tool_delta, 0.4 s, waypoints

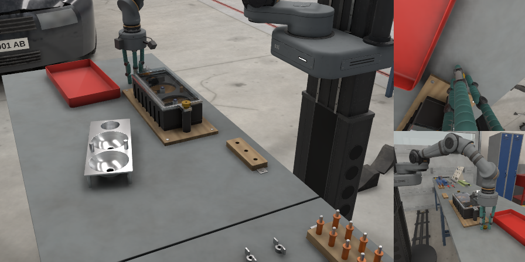R -240 647 1586, -1 100 0, -22 0 98, 34. Base. Camera 667, 0 48 88, 100 0 0

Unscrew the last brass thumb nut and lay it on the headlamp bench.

R498492399500500543500 B500500500
